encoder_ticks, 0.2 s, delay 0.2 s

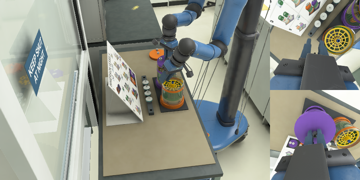R joints -51 36 73 0 -109 -160, 425 220 192, 0 0 -100, -52 85 0, 15. L joints 39 16 108 25 -111 -90, 488 436 219, 38 -20 -90, -84 -48 -24, 25. Torso joints 832. Base. Camera 698 1459 1026, -5 -77 -64, -99 10 -5
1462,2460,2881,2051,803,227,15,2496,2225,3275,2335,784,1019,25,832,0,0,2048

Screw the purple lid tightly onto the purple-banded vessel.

1466,2471,2847,2051,825,223,0,2496,2225,3275,2335,784,1020,25,832,0,0,2048
